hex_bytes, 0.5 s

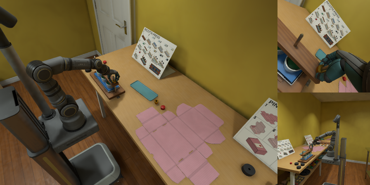R -179 762 885, 2 100 -2, 82 0 58, 22, tips 12 20 104, 20 54 105, 5 56 105. Base. Camera 1780, 0 71 71, 100 0 0

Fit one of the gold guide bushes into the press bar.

7FD7FC80B800800800C268037B080D804819812801837819800800800
